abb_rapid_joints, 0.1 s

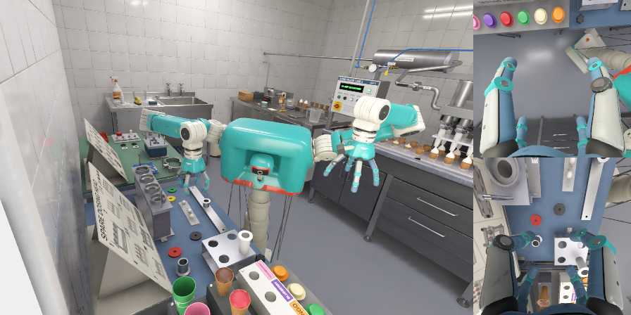R joints 96 60 -71 106 106 -95 -26, 435 -195 278, 0 0 -100, -6 100 0, 71, tips 0 -42 123, 43 0 123, 0 42 123, -43 0 123. L joints 137 82 -107 102 -53 98 -48, 390 323 418, 0 0 -100, 0 -100 0, 126, tips 0 73 123, 73 0 123, 0 -73 123, -73 0 123. Torso joints 401. Base. Camera 1127 143 736, -89 -23 -39, -29 95 8
T_ROB_R: MoveAbsJ [96.3,60.0,-70.7,105.8,106.1,-94.5,-26.1], vmax, fine, tool0;
T_ROB_R: g_MoveTo 71.2;
T_ROB_R: Set_thumb [0.0,-42.3,122.8];
T_ROB_R: Set_index [42.7,0.0,123.0];
T_ROB_R: Set_middle [0.0,42.3,123.2];
T_ROB_R: Set_ring [-42.6,0.0,123.0];
T_ROB_L: MoveAbsJ [137.5,81.5,-107.2,101.7,-52.6,98.2,-47.5], vmax, fine, tool0;
T_ROB_L: g_MoveTo 126.1;
T_ROB_L: Set_thumb [0.0,72.7,123.1];
T_ROB_L: Set_index [72.8,0.0,123.1];
T_ROB_L: Set_middle [0.0,-72.8,123.1];
T_ROB_L: Set_ring [-72.8,0.0,123.1];
Set_torso [401.2];
Set_base [0.0,0.0,0.0];

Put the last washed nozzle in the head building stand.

T_ROB_R: MoveAbsJ [97.9,51.4,-72.9,102.0,104.6,-92.2,-21.7], vmax, fine, tool0;
T_ROB_R: g_MoveTo 71.5;
T_ROB_R: Set_thumb [0.0,-42.5,122.8];
T_ROB_R: Set_index [43.1,0.0,123.2];
T_ROB_R: Set_middle [0.0,42.4,123.1];
T_ROB_R: Set_ring [-42.5,0.0,122.9];
T_ROB_L: MoveAbsJ [137.4,81.6,-107.3,101.7,-52.6,98.1,-47.5], vmax, fine, tool0;
Set_base [-0.1,0.0,0.0];
